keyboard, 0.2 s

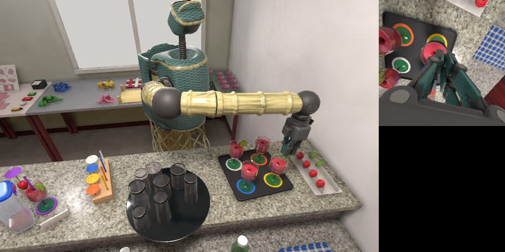R 398 635 640, 0 100 0, 20 0 -98, 6. Base. Camera 1954, -2 61 79, 100 2 0

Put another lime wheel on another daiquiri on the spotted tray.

> a48 r1 s5 q1 x6
